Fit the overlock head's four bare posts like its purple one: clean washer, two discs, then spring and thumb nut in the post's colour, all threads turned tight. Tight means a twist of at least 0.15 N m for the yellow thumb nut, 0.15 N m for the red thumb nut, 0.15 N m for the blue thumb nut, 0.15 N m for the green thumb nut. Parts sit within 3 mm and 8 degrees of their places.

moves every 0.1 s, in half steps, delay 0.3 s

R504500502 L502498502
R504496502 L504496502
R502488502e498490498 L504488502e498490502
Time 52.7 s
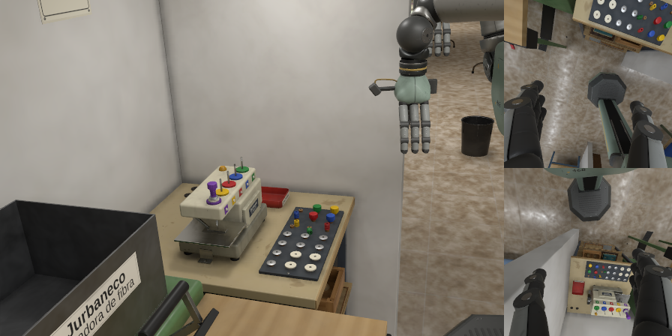C522 R626568624500600499488499401126t500425645i523574647m500574647r477574647e677511679 L588606541500600500512500599126t500576645i523426647m500426647r477426647e650530497

R502480502e496480502 L504478502e498478502
R504470502e496470504 L502468502e496468502
R504462502e498464500 L502462502e496462502
R504452502e502456494 L502452502e498456504
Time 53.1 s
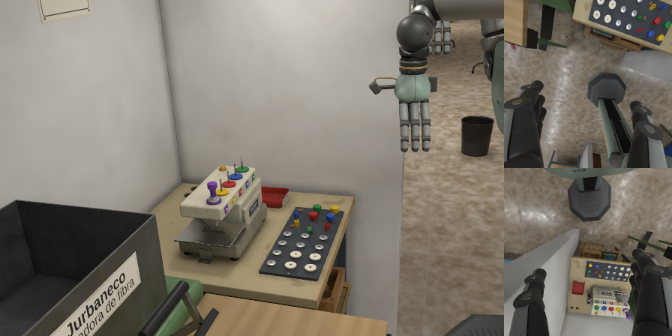C522 R626566624500600499488499401126t500425645i523574647m500574647r477574647e677508679 L588603541501600500512500599126t500576645i523426647m500426647r477426647e650527497

R502446502e507454488 L504446502e502454506
R502448502e504456490 L504446502e500454504
R504454502e500458498 L502454500e498458502
R504458502e498458500 L502458502e498458502
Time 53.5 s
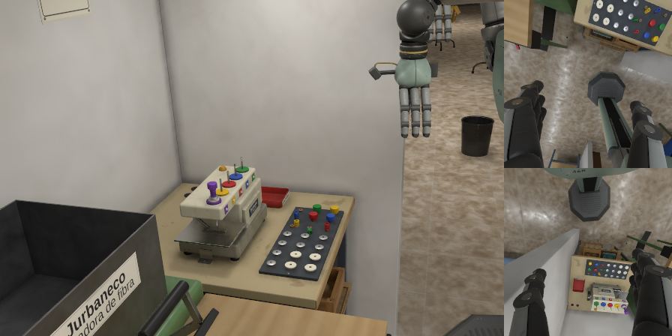C522 R626556624500600499488499401126t500425645i523574647m500574647r477574647e678499678 L588594541501600500512500599126t500576645i523426647m500426647r477426647e650518497

R502460502e498460500 L502458502e498458502
R502458502e498460498 L502456502e498458502
R504458502e496460502 L502458502e496460502
R504458502e498460502 L504458502e496460502
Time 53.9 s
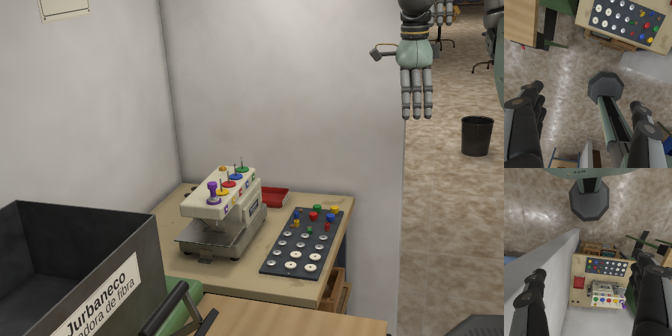C522 R626547624500600499488499401126t500425645i523574647m500574647r477574647e679490677 L588584541501600500512500599126t500576645i523426647m500426647r477426647e650509498

R504456502e500458498 L504454502e498458502
R504458502e498458500 L504456502e498458502
R504460502e496460502 L504458502e498458502
R502458504e496460500 L502458502e498460502
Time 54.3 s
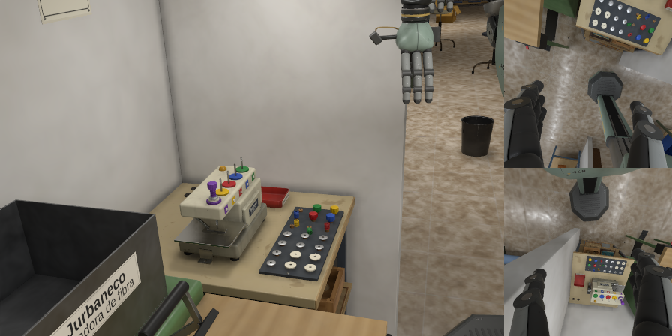C522 R626537624500600499488499401126t500425645i523574647m500574647r477574647e679480677 L588575541501600500512500599126t500576645i523426647m500426647r477426647e650499498

R502458504e498460498 L502456502e496458502
R504458502e498458500 L502456502e496458502
R504458502e498460500 L504458502e498458502
R504458502e498460498 L504458502e498458502
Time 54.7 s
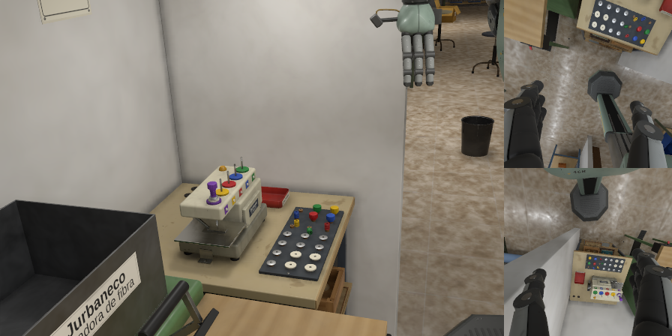C522 R626528624500600499488499401126t500425645i523574647m500574647r477574647e679471677 L588565541501600500512500599126t500576645i523426647m500426647r477426647e650490498

R504460502e498460500 L504458502e496460502
R504458502e498460500 L504456502e496458502
R502456502e498458500 L502456502e498458502
R502462502e494460504 L502462502e496460500
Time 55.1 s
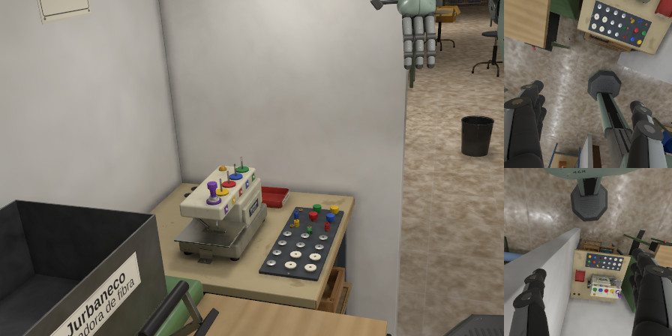C522 R626519624500600499488499401126t500425645i523574647m500574647r477574647e679462677 L588557541501600500512500599126t500576645i523426647m500426647r477426647e650481498

R504470502e485464513 L504470502e492464498
R504480502e487476511 L504480504e494476498
L502490504
R504498504 L504496502
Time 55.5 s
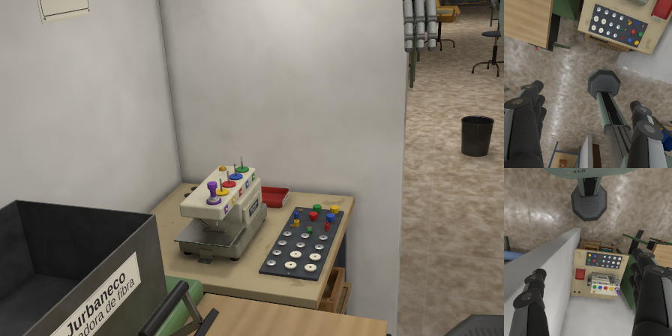C522 R626511624500600499488499401126t500425645i523574647m500574647r477574647e677453679 L588549540500600500512500599126t500576645i523426647m500426647r477426647e650472497

hold
hold
hold
hold
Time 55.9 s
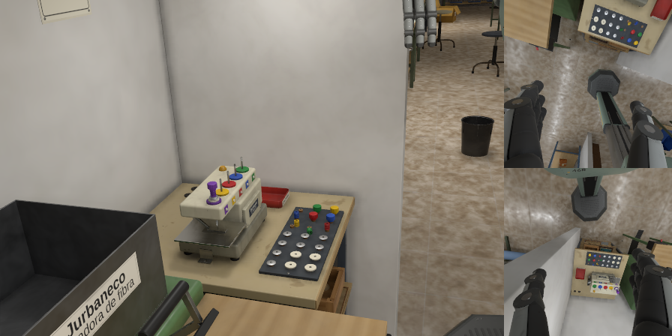C522 R626510624500600499488499401126t500425645i523574647m500574647r477574647e677452679 L588548541501600500512500599126t500576645i523426647m500426647r477426647e650471497

B502503501
B506508503
B511515506
B515522508
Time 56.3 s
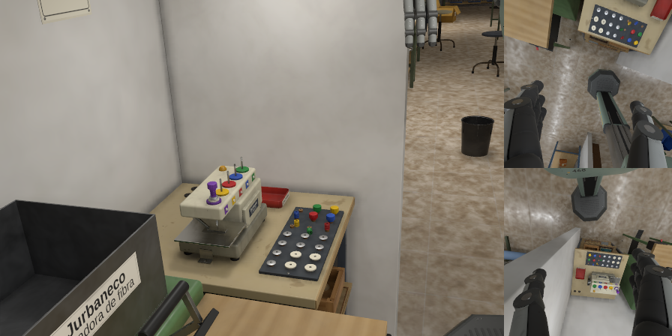C522 R626510624500600499488499401126t500425645i523574647m500574647r477574647e677452679 L588547540500600500512500599126t500576645i523426647m500426647r477426647e649471496

R495500490 B520528510
B524534513
B528540516
B531545517
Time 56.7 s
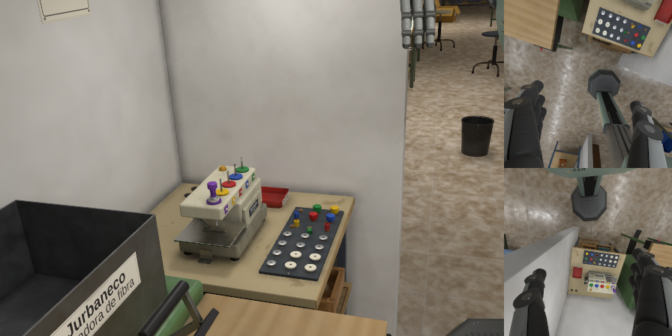C522 R618510615500600499490499400126t500425645i523574647m500574647r477574647e668452670 L582547531500600499510501600126t500576645i523426647m500426647r477426647e644471487

B534549518
B535551519
B537554521
B539556521
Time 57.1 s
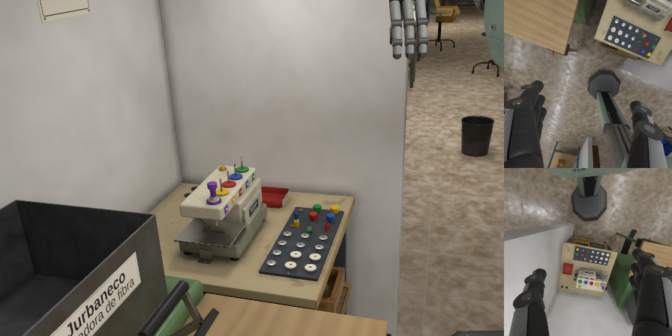C522 R602510592500600499495499400126t500425645i523574647m500574647r477574647e649452650 L570547506501600500505500600126t500576645i523426647m500426647r477426647e635471467

B540558522
B540558522
B539557522
B538555521
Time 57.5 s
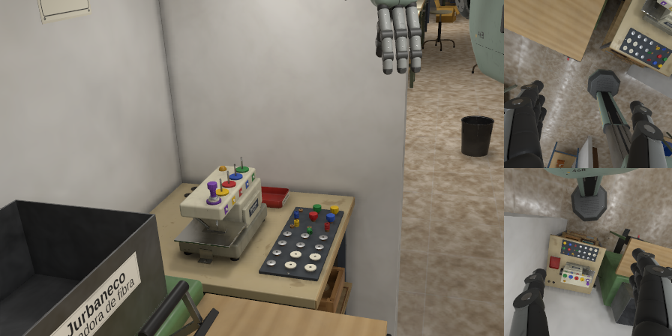C522 R583510562500600499502499400126t500425645i523574647m500574647r477574647e627452624 L558547475501600500498500600126t500576645i523426647m500426647r477426647e625471440

B536554520
B534550519
B532546517
B529542516
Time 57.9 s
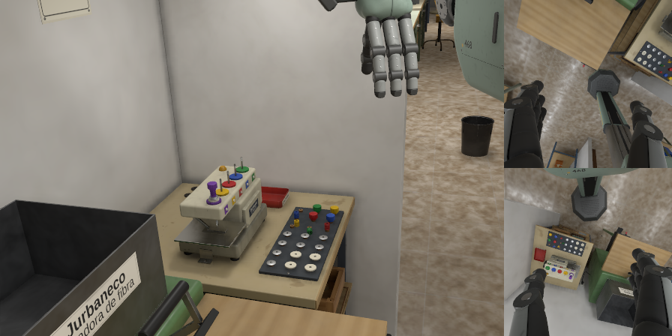C522 R566510531500600499508499400126t500425645i523574647m500574647r477574647e606452596 L546548442501600500492500600126t500576645i523426647m500426647r477426647e616471412

B526537514
B522532512
B518525510
B513519507
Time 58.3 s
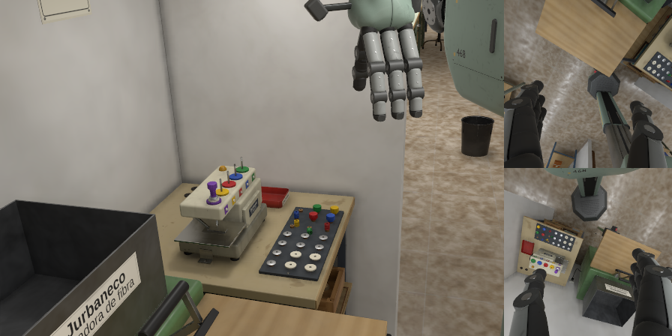C522 R555510507500600499513499401126t500425645i523574647m500574647r477574647e592452574 L540548417501600500487500599126t500576645i523426647m500426647r477426647e611471391

B509512505
B504506502
hold
hold
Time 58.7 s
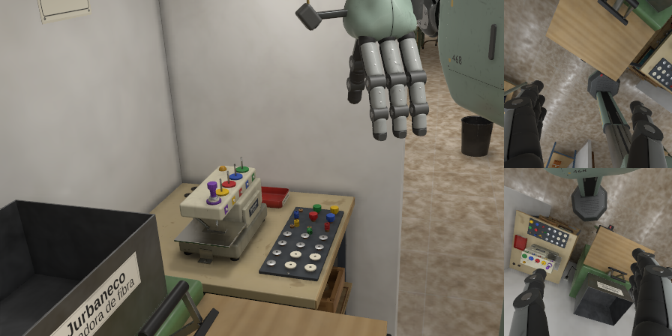C522 R550510495500600499516499401126t500425645i523574647m500574647r477574647e585452564 L537548405501600500484500599126t500576645i523426647m500426647r477426647e609471380

hold
hold
hold
L501500498 E494501
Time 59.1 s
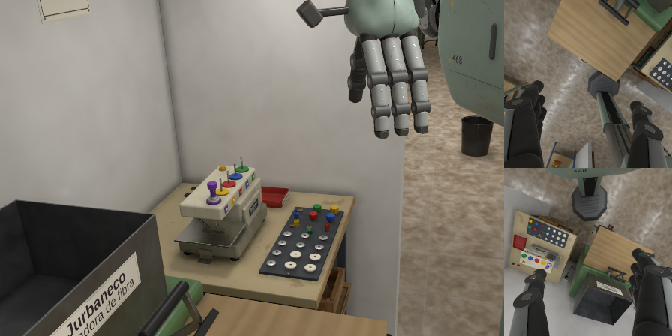C522 R551510496500600499516499401126t500425645i523574647m500574647r477574647e585452563 L537547406500600500484500599126t500576645i523426647m500426647r477426647e608471380

E473504
E442508
E414512
R505498507 E402514
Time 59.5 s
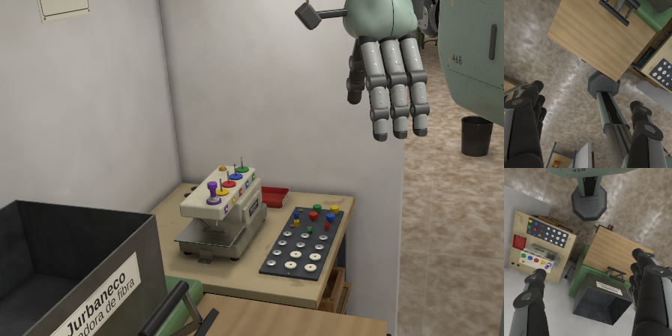C522 R550510495500600499516499401126t500425645i523574647m500574647r477574647e585452562 L537548405501600500484500599126t500576645i523426647m500426647r477426647e608471380

E412513
E441509
hold
hold
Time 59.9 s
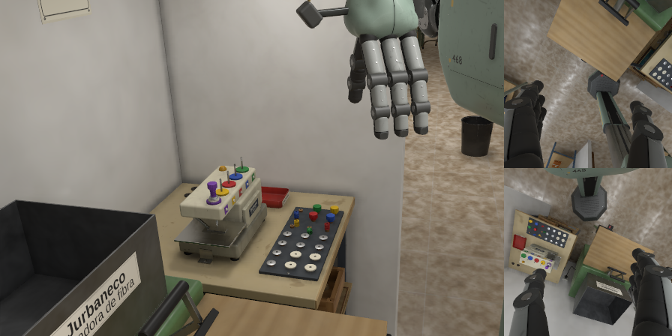C522 R551510496500600499516499401126t500425645i523574647m500574647r477574647e585452563 L537547405501600500484500599126t500576645i523426647m500426647r477426647e608471380

hold
hold
hold
hold
